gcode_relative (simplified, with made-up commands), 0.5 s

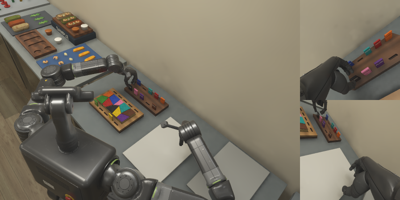R 393 -298 112, 0 1 -100, 98 18 0, 34, tips 15 13 124, 15 81 126, 6 43 74, -10 40 66, -22 39 60. L 623 127 72, 0 0 -100, -95 31 0, 22, tips 15 -28 124, 24 -65 126, 6 -65 125, -10 -40 66, -21 -39 59. Base. Camera -225 -393 986, 63 28 -73, 47 -88 6

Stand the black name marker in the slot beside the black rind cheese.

T1 G91 G1 X0.0 Y0.0 Z0.0 A0.0 B0.0 C0.0 S34.3
T2 G91 G1 X0.6 Y0.1 Z-9.7 A0.0 B0.0 C0.0 S5.2
T2 M100 (thumb) 0.2 -5.4 0.0
T2 M100 (index) 0.1 8.3 0.2
T2 M100 (middle) 0.0 6.9 0.1
